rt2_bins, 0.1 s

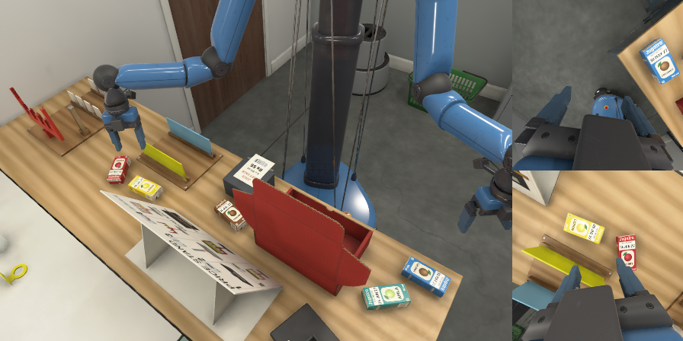R 406 -579 135, 20 6 -98, 28 -96 0, 67. L 486 433 121, 4 4 -100, 28 -96 -3, 94. Base. Camera 1066 53 905, -62 -21 -76, -25 97 -7

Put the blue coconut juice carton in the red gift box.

0 126 114 123 128 128 128 74 136 119 127 129 125 142 8 128 128 128
